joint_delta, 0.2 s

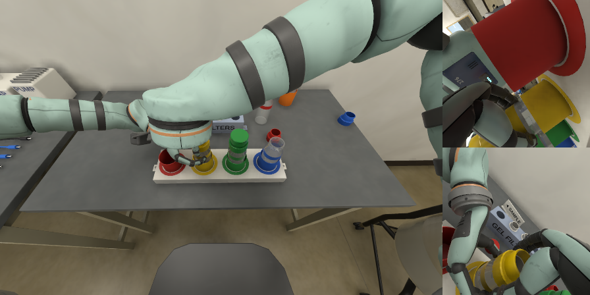R joints 131 31 -93 116 -129 96 -91, 412 58 140, 0 0 -100, 100 -6 0, 59, tips 13 3 105, 18 75 105, 4 75 105. L joints 95 65 -100 104 -20 74 -34, 409 58 93, 10 -95 -29, 99 10 0, 41, tips 13 -11 105, 19 -64 105, 4 -65 105. Torso joints 192. Base. Head 0 43. Camera 173 2 441, 59 0 -81, 0 -100 0

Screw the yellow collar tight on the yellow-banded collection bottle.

R449587521555495326329499t500500500i500500500m500500500 L501501500501500500500485t503466490i499520495m499511497 B500500500
